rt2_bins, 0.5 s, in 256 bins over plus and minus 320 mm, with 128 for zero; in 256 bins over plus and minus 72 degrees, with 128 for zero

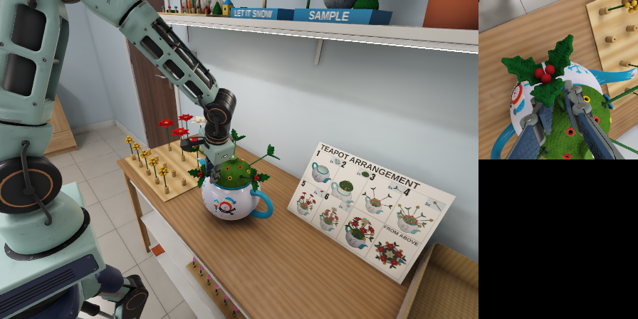R 447 4 224, 9 34 -94, 3 94 34, 17. Base. Camera 136 -513 666, 54 65 -53, 78 -62 4

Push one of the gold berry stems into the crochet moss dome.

0 127 122 145 126 127 133 224 128 128 128
